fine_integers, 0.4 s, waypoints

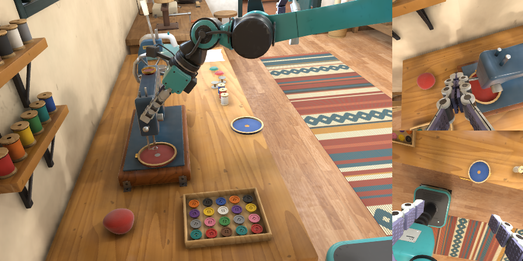R 488 -258 347, 0 0 -100, 0 -100 0, 116. L 890 -86 230, 64 -5 -77, -8 -100 0, 0. Camera 784 621 611, -2 -85 -53, -100 6 -7
48808,-25813,34672,31391,-4,-28,11600,88959,-8587,23038,29272,-1157,10646,0

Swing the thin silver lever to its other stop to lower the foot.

48809,-25813,34671,31403,-2,-13,11600,88919,-8507,22030,29272,-1158,10648,0
